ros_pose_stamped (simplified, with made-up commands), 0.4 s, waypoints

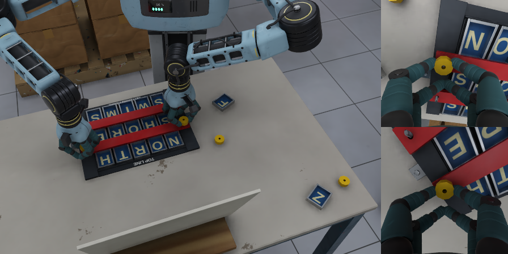R 456 -263 40, 1 0 -100, 22 98 0, 20, tips 17 -17 130, 19 18 130, -19 5 126, -19 -5 126. L 335 13 39, 0 1 -100, 47 -88 -1, 19, tips 19 16 129, 19 -19 131, -19 -5 126, -19 5 126. Base. Camera 1066 32 900, -63 1 -78, 1 100 0
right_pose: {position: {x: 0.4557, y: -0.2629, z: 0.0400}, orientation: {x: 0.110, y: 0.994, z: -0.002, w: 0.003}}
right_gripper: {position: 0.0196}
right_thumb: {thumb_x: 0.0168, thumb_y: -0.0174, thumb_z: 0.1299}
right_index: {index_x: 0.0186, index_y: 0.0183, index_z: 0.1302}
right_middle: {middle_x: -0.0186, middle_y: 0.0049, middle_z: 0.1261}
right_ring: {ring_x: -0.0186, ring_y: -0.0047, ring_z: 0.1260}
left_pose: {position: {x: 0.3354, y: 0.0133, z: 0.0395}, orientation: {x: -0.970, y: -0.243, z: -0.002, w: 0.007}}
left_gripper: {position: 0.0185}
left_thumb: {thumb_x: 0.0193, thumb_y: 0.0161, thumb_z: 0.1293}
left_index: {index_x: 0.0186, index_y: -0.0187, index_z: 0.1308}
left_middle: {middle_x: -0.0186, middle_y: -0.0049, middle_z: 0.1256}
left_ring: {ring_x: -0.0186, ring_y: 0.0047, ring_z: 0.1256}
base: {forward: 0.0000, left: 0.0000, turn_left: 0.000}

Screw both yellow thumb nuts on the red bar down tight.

right_pose: {position: {x: 0.4534, y: -0.2680, z: 0.0402}, orientation: {x: 0.248, y: 0.969, z: 0.000, w: 0.002}}
right_gripper: {position: 0.0049}
right_thumb: {thumb_x: 0.0190, thumb_y: 0.0125, thumb_z: 0.1132}
right_index: {index_x: 0.0186, index_y: -0.0234, index_z: 0.1014}
right_middle: {middle_x: -0.0186, middle_y: -0.0234, middle_z: 0.1043}
right_ring: {ring_x: -0.0186, ring_y: 0.0236, ring_z: 0.1042}
left_pose: {position: {x: 0.3314, y: 0.0153, z: 0.0400}, orientation: {x: -0.996, y: -0.093, z: 0.000, w: 0.002}}
left_gripper: {position: 0.0037}
left_thumb: {thumb_x: 0.0185, thumb_y: -0.0111, thumb_z: 0.1140}
left_index: {index_x: 0.0186, index_y: 0.0250, index_z: 0.1003}
left_middle: {middle_x: -0.0186, middle_y: 0.0228, middle_z: 0.1047}
left_ring: {ring_x: -0.0186, ring_y: -0.0218, ring_z: 0.1053}
base: {forward: 0.0002, left: 0.0002, turn_left: 0.000}
